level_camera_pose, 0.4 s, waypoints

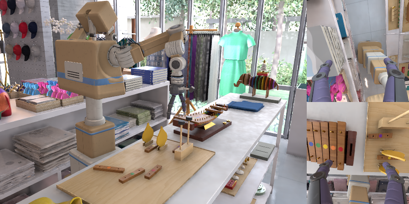R 117 355 1162, 1 100 0, -59 1 -81, 126, tips 0 -73 146, 0 72 147. L -306 243 1882, 0 100 0, 73 0 -69, 126, tips 0 75 146, 0 -74 147. Base. Camera 498, 0 25 97, 100 -1 0
R529589540501600500441501419126t500500500i500500500 L423561720500600500573500431126t500500500i500500500 B500500500

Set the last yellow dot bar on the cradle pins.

R512593523496600503443500418126
